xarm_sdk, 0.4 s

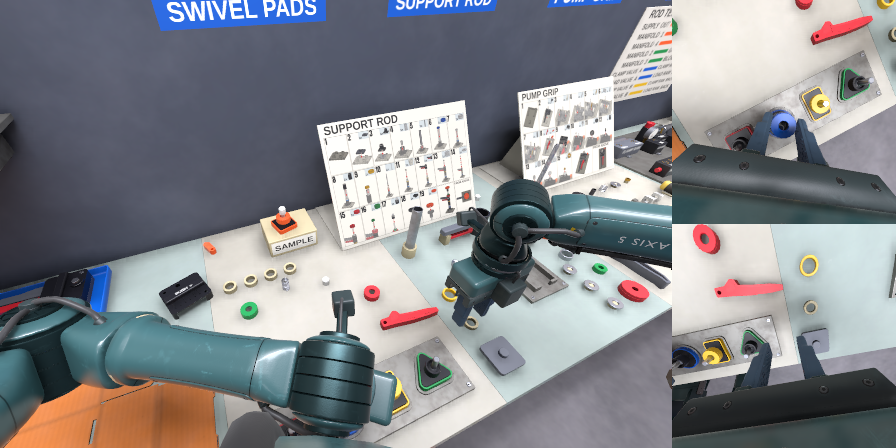R 338 -300 107, -1 0 -100, 19 -98 0, 35. L 278 -77 90, 30 -17 -94, -49 -87 -1, 32. Base. Camera 112 -20 540, 74 -18 -65, -23 -97 0
right.set_servo_cartesian([338.0, -300.0, 107.2, -179.9, 0.5, 10.8])
right.set_gripper_position(274)
left.set_servo_cartesian([277.6, -76.7, 89.5, -179.6, -20.3, -29.8])
left.set_gripper_position(250)
base.move(0.0, 0.0, 0.0)

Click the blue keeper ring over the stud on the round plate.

right.set_servo_cartesian([337.9, -300.1, 107.2, -179.9, 0.5, 10.8])
left.set_servo_cartesian([272.2, -72.9, 80.2, -179.7, -20.3, -29.8])
left.set_gripper_position(172)
base.move(0.0, 0.1, 0.0)
